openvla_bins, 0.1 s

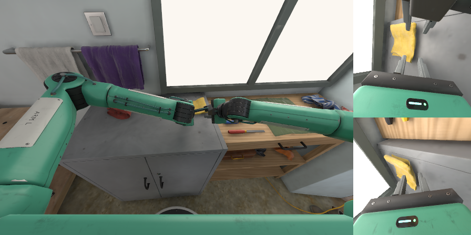R 161 -26 633, -32 2 95, 5 100 -1, 32. L 74 -20 625, 24 -2 97, 4 100 0, 32. Base. Head 0 45. Camera 1373, 0 -70 -71

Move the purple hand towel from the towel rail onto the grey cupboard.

130 125 118 128 128 128 79 122 125 118 128 128 128 80 128 128 128 128 128
